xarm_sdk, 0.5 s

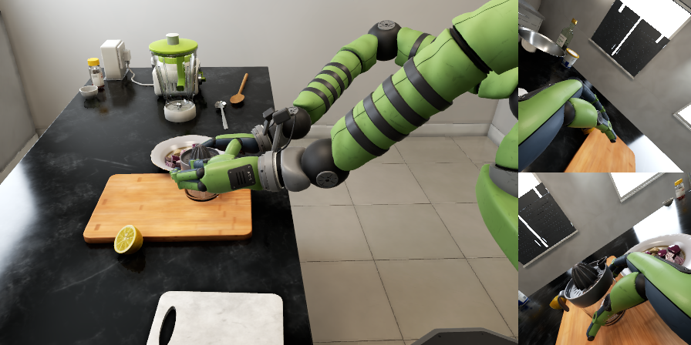R 805 -180 53, 51 73 -45, 83 -55 5, 89, tips 15 -11 143, 23 94 144, 6 94 144. L 818 -23 181, 64 -69 -33, -74 -67 -3, 8, tips 17 -24 147, 16 -60 144, 6 -34 81. Camera 717 642 585, -3 -85 -53, -100 4 0
right.set_servo_cartesian([805.2, -179.8, 53.3, 173.8, -62.9, 62.0])
right.set_gripper_position(642)
right.move_thumb(15.0, -10.6, 143.3)
right.move_index(23.3, 93.6, 143.7)
right.move_middle(6.0, 93.6, 143.9)
left.set_servo_cartesian([818.1, -22.8, 180.5, -175.2, -70.7, -52.1])
left.set_gripper_position(58)
left.move_thumb(17.0, -24.1, 146.6)
left.move_index(15.5, -60.5, 144.2)
left.move_middle(5.7, -33.8, 81.5)

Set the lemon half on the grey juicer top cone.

right.set_servo_cartesian([805.3, -179.8, 53.2, 173.9, -62.9, 61.9])
right.set_gripper_position(532)
right.move_thumb(15.3, -5.3, 144.9)
right.move_index(23.1, 89.9, 143.7)
right.move_middle(6.0, 89.3, 142.9)
left.set_servo_cartesian([841.2, -15.1, 171.7, -148.4, -52.6, -83.6])
left.set_gripper_position(372)
left.move_thumb(15.7, 8.2, 142.5)
left.move_index(15.4, -89.3, 143.3)
left.move_middle(5.7, -33.5, 81.8)
